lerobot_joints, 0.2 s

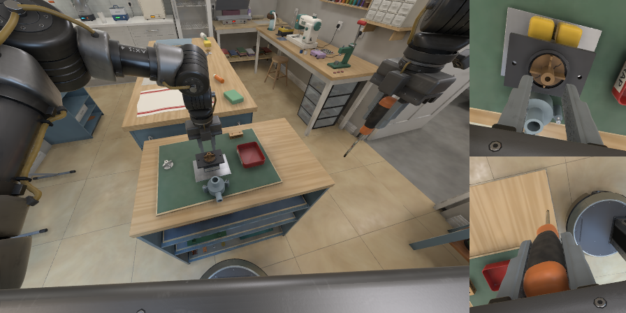R joints 154 41 -139 112 -75 41 -137, 439 -371 328, 0 -2 -100, -97 -23 0, 29. L joints 112 8 -115 93 -68 21 8, 536 81 140, 0 0 -100, 24 -97 0, 32. Torso joints 736. Base. Head -2 50. Camera 128 -3 568, 65 -3 -76, -4 -100 0
{"right_j1.pos": 154.4, "right_j2.pos": 40.5, "right_j3.pos": -138.9, "right_j4.pos": 112.4, "right_j5.pos": -75.1, "right_j6.pos": 40.6, "right_j7.pos": -137.1, "right_grip.pos": 26, "left_j1.pos": 112.1, "left_j2.pos": 8.1, "left_j3.pos": -114.5, "left_j4.pos": 92.6, "left_j5.pos": -67.8, "left_j6.pos": 20.9, "left_j7.pos": 7.6, "left_grip.pos": 29, "t1.pos": 736.4, "forward.pos": 0.0, "left.pos": 0.0, "turn_left.pos": 0.0, "pan.pos": -2.3, "tilt.pos": 49.8}

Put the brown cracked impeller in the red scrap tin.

{"right_j1.pos": 154.4, "right_j2.pos": 40.4, "right_j3.pos": -138.9, "right_j4.pos": 112.3, "right_j5.pos": -75.1, "right_j6.pos": 40.6, "right_j7.pos": -137.1, "right_grip.pos": 0, "left_j1.pos": 110.5, "left_j2.pos": 8.0, "left_j3.pos": -115.3, "left_j4.pos": 92.6, "left_j5.pos": -66.8, "left_j6.pos": 19.3, "left_j7.pos": 7.8, "left_grip.pos": 29, "t1.pos": 736.5, "forward.pos": 0.0, "left.pos": 0.0, "turn_left.pos": 0.0, "pan.pos": -2.4, "tilt.pos": 49.8}
